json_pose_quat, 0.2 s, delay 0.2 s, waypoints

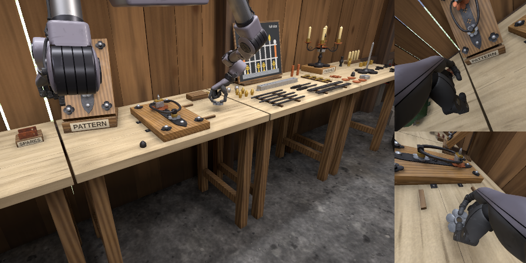R 333 -450 861, -20 15 -97, 67 74 -2, 8, tips 15 29 109, 22 60 110, 5 44 64, -12 41 57, -27 38 52. L 245 299 1033, 0 0 -100, -99 -10 0, 18, tips 16 -23 109, 23 -69 110, 5 -43 74, -11 -40 66, -27 -38 59. Base. Camera -744 327 1323, 78 -46 -43, -52 -85 -3
{"right": {"position": [0.333, -0.450, 0.861], "rotation": [0.120, -0.360, -0.924, -0.035], "gripper": 0.008, "thumb": [0.015, 0.029, 0.109], "index": [0.022, 0.060, 0.110], "middle": [0.005, 0.044, 0.064], "ring": [-0.012, 0.041, 0.057], "little": [-0.027, 0.038, 0.052]}, "left": {"position": [0.245, 0.299, 1.033], "rotation": [0.000, 0.743, -0.670, 0.000], "gripper": 0.018, "thumb": [0.016, -0.023, 0.109], "index": [0.023, -0.069, 0.110], "middle": [0.005, -0.043, 0.074], "ring": [-0.011, -0.040, 0.066], "little": [-0.027, -0.038, 0.059]}, "base": [0.000, 0.000, 0.000]}

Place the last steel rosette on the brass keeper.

{"right": {"position": [0.348, -0.412, 0.901], "gripper": 0.000, "thumb": [0.017, 0.041, 0.103], "index": [0.021, 0.048, 0.104], "middle": [0.005, 0.045, 0.063], "ring": [-0.012, 0.043, 0.056], "little": [-0.027, 0.039, 0.051]}, "left": {"rotation": [0.004, 0.743, -0.669, 0.004], "gripper": 0.019, "middle": [0.005, -0.044, 0.074], "ring": [-0.012, -0.040, 0.066], "little": [-0.028, -0.039, 0.058]}}
